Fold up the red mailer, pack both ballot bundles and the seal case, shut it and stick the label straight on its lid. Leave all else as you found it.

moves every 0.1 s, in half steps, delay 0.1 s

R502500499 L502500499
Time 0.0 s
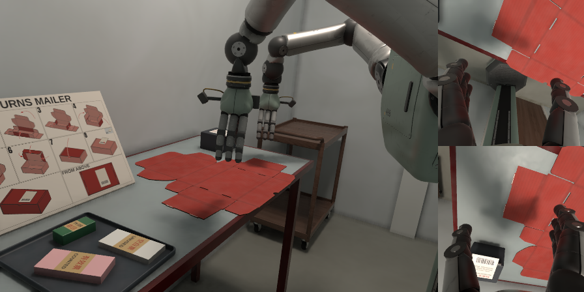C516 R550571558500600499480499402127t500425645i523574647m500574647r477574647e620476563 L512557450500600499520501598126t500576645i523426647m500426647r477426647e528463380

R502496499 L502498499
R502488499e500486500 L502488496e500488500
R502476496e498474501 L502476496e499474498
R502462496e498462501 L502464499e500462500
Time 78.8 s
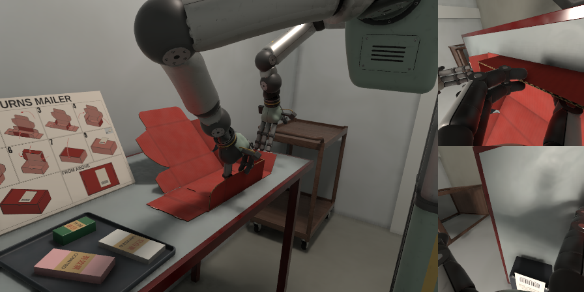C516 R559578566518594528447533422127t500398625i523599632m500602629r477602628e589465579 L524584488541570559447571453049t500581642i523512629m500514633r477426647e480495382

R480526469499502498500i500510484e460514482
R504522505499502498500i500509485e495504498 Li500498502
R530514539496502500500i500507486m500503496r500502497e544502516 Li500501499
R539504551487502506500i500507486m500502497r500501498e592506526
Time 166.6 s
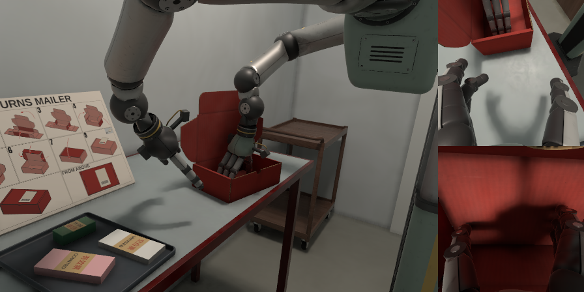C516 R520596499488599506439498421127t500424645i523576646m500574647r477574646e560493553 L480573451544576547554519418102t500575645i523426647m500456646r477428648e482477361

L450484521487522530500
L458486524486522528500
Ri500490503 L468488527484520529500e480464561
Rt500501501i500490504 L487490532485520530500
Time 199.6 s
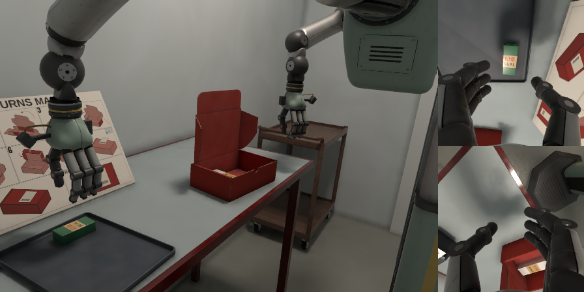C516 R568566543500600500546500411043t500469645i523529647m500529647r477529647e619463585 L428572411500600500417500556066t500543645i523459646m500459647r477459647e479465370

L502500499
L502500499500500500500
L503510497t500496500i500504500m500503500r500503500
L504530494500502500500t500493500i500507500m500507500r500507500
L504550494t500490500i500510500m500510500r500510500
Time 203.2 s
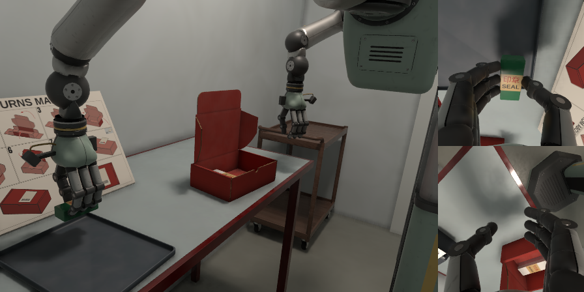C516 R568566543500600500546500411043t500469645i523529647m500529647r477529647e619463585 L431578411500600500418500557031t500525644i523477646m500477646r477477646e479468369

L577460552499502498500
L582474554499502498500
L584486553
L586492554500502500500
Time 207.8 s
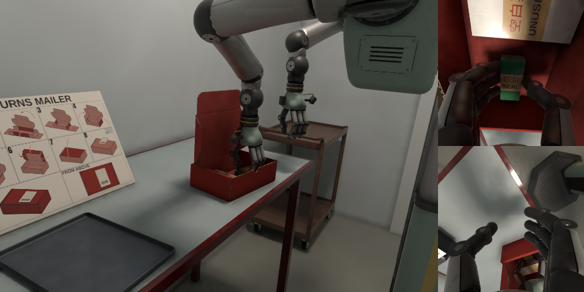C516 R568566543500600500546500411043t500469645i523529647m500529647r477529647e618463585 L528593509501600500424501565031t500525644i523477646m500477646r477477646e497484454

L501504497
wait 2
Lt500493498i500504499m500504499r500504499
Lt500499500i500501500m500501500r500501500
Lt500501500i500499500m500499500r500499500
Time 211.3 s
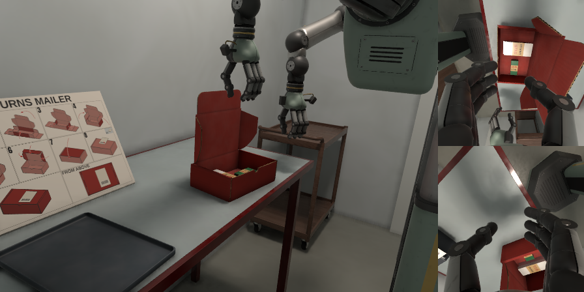C516 R568566543500600500546500411043t500469645i523529647m500529647r477529647e618463585 L516528487501600500424501565043t500531644i523470647m500470646r477470647e487432424

B476504480
B462507467
B452509459
B450510458
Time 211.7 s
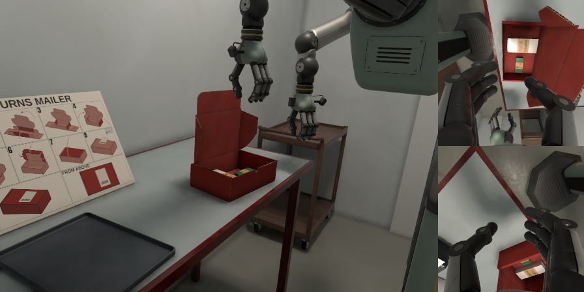C516 R580567539501600499541499409043t500469645i523529647m500529647r477529647e633463578 L525529487501600500428501569043t500531644i523470647m500470646r477470647e493432424

B456509463
B469506473
B485503486
hold
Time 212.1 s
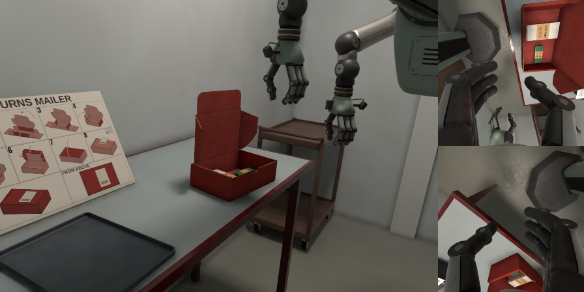C516 R606566527500600500531500405043t500469645i523529647m500529647r477529647e662463561 L546528481500600500436500577043t500531644i523470647m500470646r477470647e506432424

hold
hold
hold
hold
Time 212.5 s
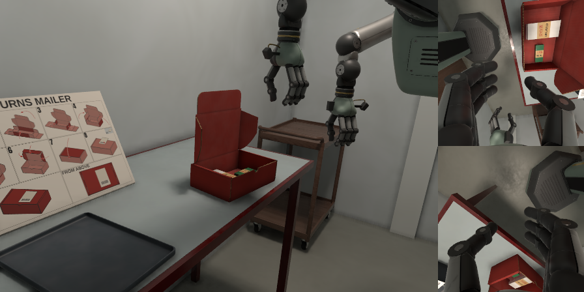C516 R606567528500600500530499405043t500469645i523529647m500529647r477529647e663463560 L545529482501600500436501577043t500531644i523470647m500470646r477470647e506432424

hold
hold
hold
hold
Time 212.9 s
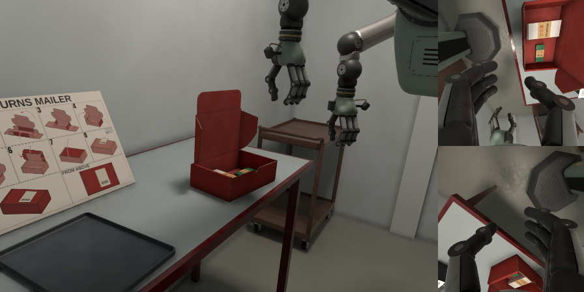C516 R607566527500600500530500405043t500469645i523529647m500529647r477529647e664463560 L546528482501600500436500577043t500531644i523470647m500470646r477470647e506432424

R489496502500492500500 L482494505501498502500i500501500m500501500r500501500
R474490507499484503500 L461486513501496502500t500496500i500505500m500504500r500505500e504478488
R458486513499478503500 L440478522501494502500m500505500e511464483
R452484517499472503500 L429474527501492502500t500496500i500505500m500505500r500505500e507474486
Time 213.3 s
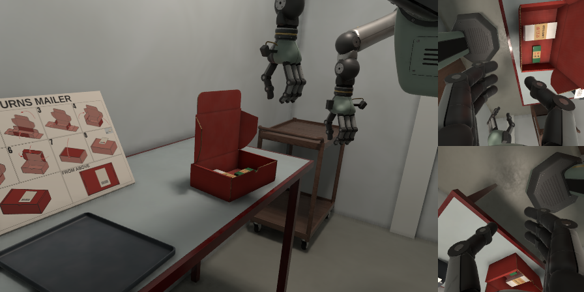C516 R604565528500600499535500407043t500469645i523529647m500529647r477529647e662462560 L542527483500600500435500576042t500531644i523472647m500472646r477471647e507431423

R450482518499470503500 L424472530503492501500t500496500i500505500m500505500r500505500e502486489
R449480517499470503500 L423472531504492502500t500496500i500505500m500505500r500505500
R449482517501470504500 L423474531502492503500t500496500i500505500m500505500r500505500
R450482518501470504500 L425480532502492503500t500496500i500505500m500505500r500505500
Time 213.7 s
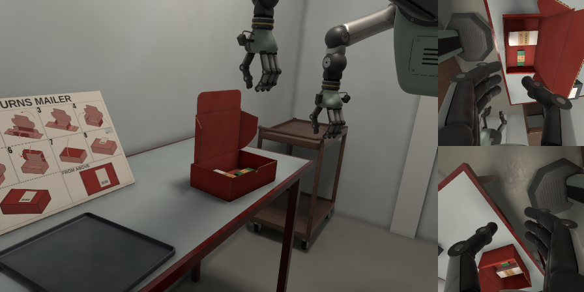C516 R593561532498600499555500416043t500469645i523529647m500529647r477529647e655459561 L526521490499600502431498572031t500526644i523478647m500478646r477478647e508426420

R450482518499470503500 L426490536502492503500t500496500i500505500m500505500r500505500
R450482518499470503500 L426500541502492503500t500496500i500505500m500505500r500505500
R450482518499470503500 L427514542502492503500t500496501i500505500m500505500r500505500
R450482518501470504500 L434524541502492503500t500496501i500505500m500505500r500505500
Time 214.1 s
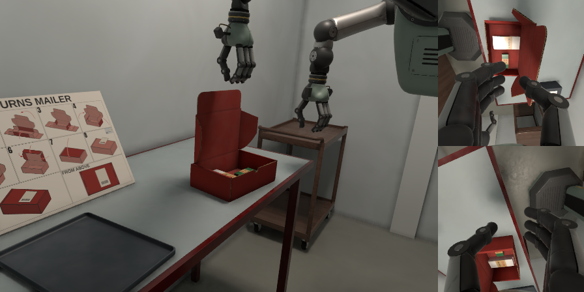C516 R582557537496600498572501431043t500469645i523529647m500529647r477529647e649456560 L509518498497600502427496568020t500522644i523484647m500484646r477484647e509427424

R450482518501470504500e468484495 L455534527t500496500i500505500m500505500r500505500
R449482517499470503500e465484494 L479542511t500495500i500505500m500505500r500505500
R450480516499470503500e464484492 L494532502503498501500t500495500i500505500m500505500r500505500
R450480516499470503500e463484491 L502520496504498502500t500495500i500506500m500505500r500506500
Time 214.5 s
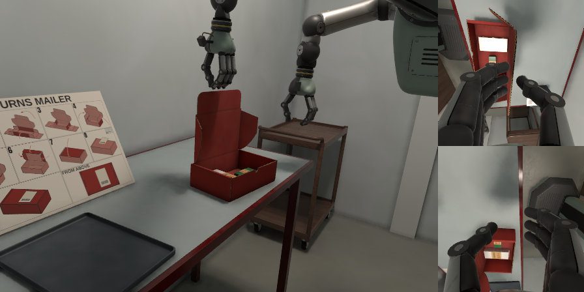C516 R571553541495600496586503449043t500469645i523529647m500529647r477529647e641453559 L499525505496600503424495565010t500517645i523490647m500489647r477489647e510433431

R452482517501470504500e462484489 L513512487507500507500t500495500i500505500m500505500r500505500
R450482518501470504500e462488489 L525512476510500512500t500495500
R450480518499470503500 L536516467516500521500t500499500i500501500m500501500r500501500
R450482518499470503500 L541528464519500526500t500495497i500503498m500502498r500503498
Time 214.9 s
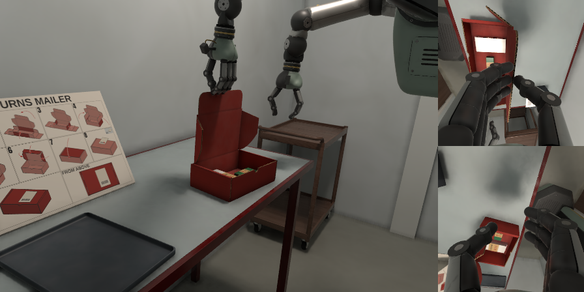C516 R560549545493600495595505470043t500469645i523529647m500529647r477529647e633450557 L501528503491599508424488564000t500512645i523495647m500494647r477495647e507434426

R450482518501472504500 L539542468521500525500t500489495i500506497m500505498r500506497
R450484518501472504500 L533550474522500524500t500485493i500508497m500507497r500508497
R443486518499472503500 L523560480521500525500i500506497r500506497
R433492518499472503500 L513570487521500525500m500505498
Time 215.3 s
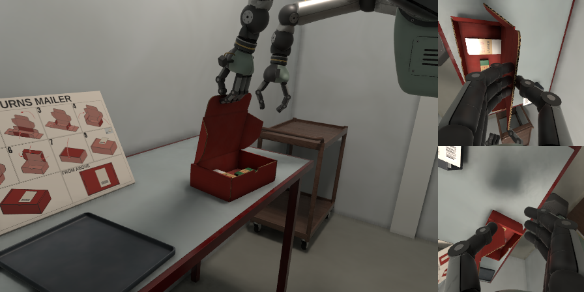C516 R548545549492599493599507492043t500469645i523529647m500529647r477529647e624448554 L508534497473593523429464560000t500512645i523496646m500496646r477496646e503435419

R426506515499480503500 L501576497520500523500
R423516510501490502500 L492576503520500523500i500506498m500505498r500506498
R437518505501496502500 L487562506515500519500
R453514502 L487548506510500515500
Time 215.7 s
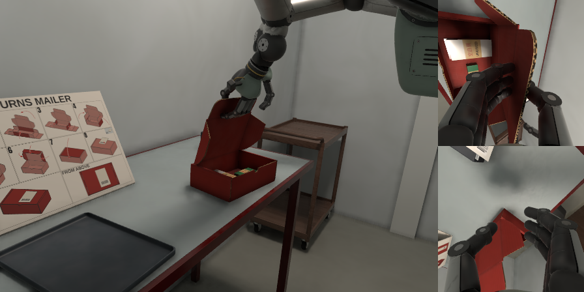C516 R533545552493599491599508507043t500469645i523529647m500529647r477529647e609450547 L509546497456582538437442553000t500513645i523498645m500497645r477497645e502442424

R477508501 L491532504505500508500
hold
R498504501
hold
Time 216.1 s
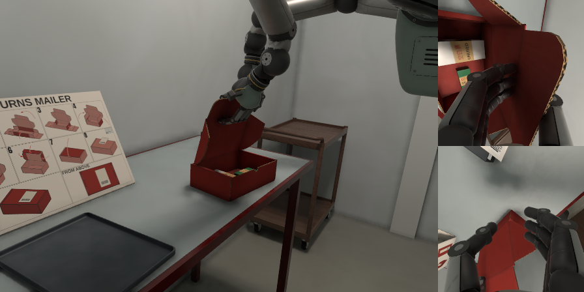C516 R527547552492599491599509508043t500469645i523529647m500529647r477529647e602452543 L508549498451576543442435549000t500516646i523500644m500499644r477499644e503446427

hold
hold
hold
R498502504
hold
